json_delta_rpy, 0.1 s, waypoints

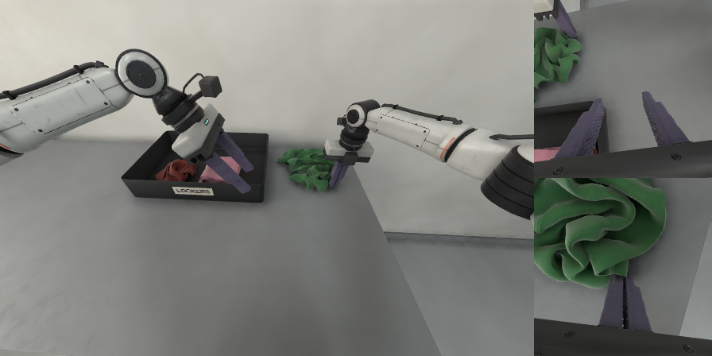R 629 -185 30, 6 2 -100, 4 -100 -2, 3. L 462 90 187, 7 -53 -85, -100 -5 -5, 59. Base. Head 6 43. Camera 153 8 477, 73 7 -68, 10 -100 0

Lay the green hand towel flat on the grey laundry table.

{"right": {"position": {"x": -5.8, "y": -0.4, "z": 18.8}, "rotation": {"roll": -0.9, "pitch": 1.2, "yaw": 0.0}, "grip": 0.00}, "left": {"position": {"x": 0.0, "y": 0.1, "z": -0.1}}, "base": {"forward": -0.2, "left": 0.0, "turn_left": 0.0}, "head": {"pan": 1.0, "tilt": -0.4}}
